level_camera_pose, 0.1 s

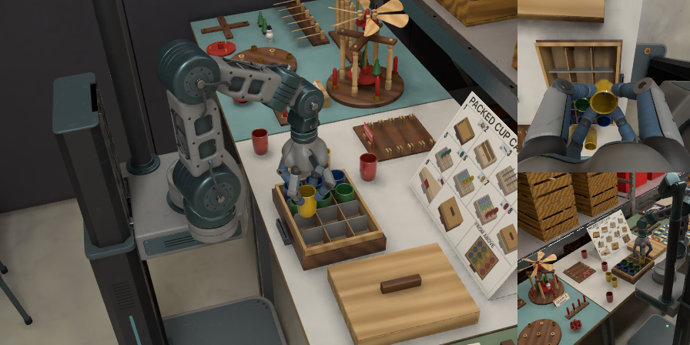R 41 988 1145, 0 100 0, -86 0 50, 40, tips 0 -30 157, 31 0 157, 0 30 157, -30 0 157. Base. Camera 1142, -5 63 78, 100 7 0
R510747536500600500414500550040t500500500i500500500m500500500r500500500 B500500500

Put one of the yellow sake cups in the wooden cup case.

R510753536500600501414499550025t500508497i486500495m500486494r514500494
